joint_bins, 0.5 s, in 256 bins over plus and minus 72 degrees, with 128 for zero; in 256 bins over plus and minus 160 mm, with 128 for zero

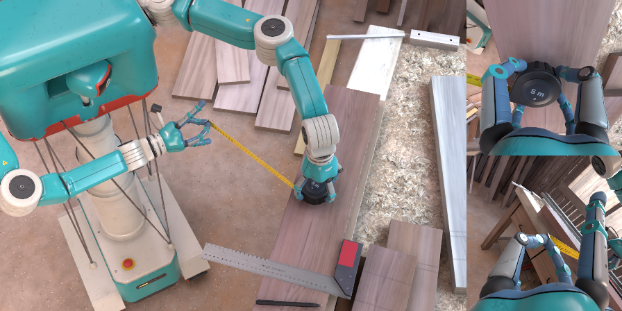R joints 68 7 -91 92 105 17 50, 285 258 98, -2 100 0, 100 2 0, 0, tips 0 -3 119, 82 0 119, 0 5 121, -76 0 122. L joints 81 55 -74 53 -89 87 105, 601 414 105, 3 5 -100, 0 100 5, 70, tips 0 31 122, 42 0 123, 0 -52 123, -36 0 123. Torso joints 435. Camera 1316 -113 1429, -55 23 -80, 45 89 -5

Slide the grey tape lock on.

128 128 128 128 128 128 128 0 128 128 128 128 128 128 128 128 128 128 128 128 128 129 128 130 128 129 160 111 128 128 128 127 128 128 128 130 128 128 128 128 128
